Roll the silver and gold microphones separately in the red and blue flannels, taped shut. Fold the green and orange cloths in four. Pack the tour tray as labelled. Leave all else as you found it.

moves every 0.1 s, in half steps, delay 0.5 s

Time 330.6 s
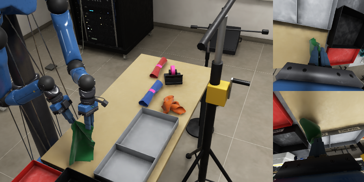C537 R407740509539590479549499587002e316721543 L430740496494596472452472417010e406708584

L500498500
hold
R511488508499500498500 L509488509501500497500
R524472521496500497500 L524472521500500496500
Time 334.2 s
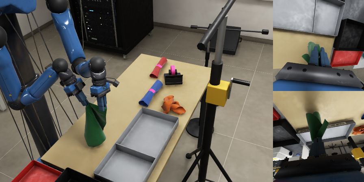C537 R424729527542588476548500588002e334723536 L447728514502596472449477417010e411711591

hold
hold
hold
hold
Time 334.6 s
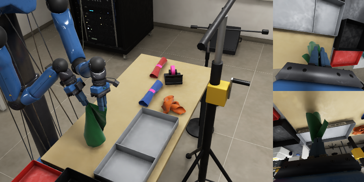C537 R424729527542588476548500588002e334723536 L447728514502596472449477417010e411711591

hold
hold
hold
hold
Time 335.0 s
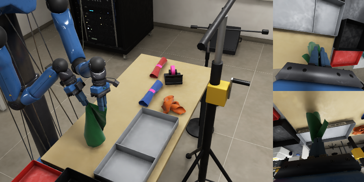C537 R424729527542588476548500588002e334723536 L447728514502596472449477417010e411711591

hold
hold
hold
hold
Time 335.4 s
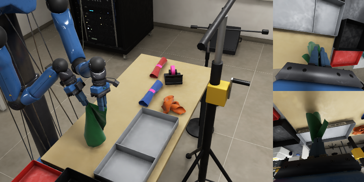C537 R424729527542588476548500588002e334723536 L447728514502596472449477417010e411711591

hold
hold
hold
hold
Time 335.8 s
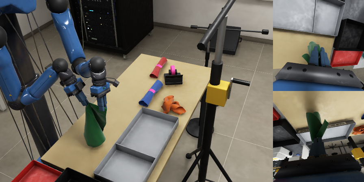C537 R424729527542588476548500588002e334723536 L447728514502596472449477417010e411711591

hold
R487498479 L488498481
R475496459 L477496458
R469496446 L469496446
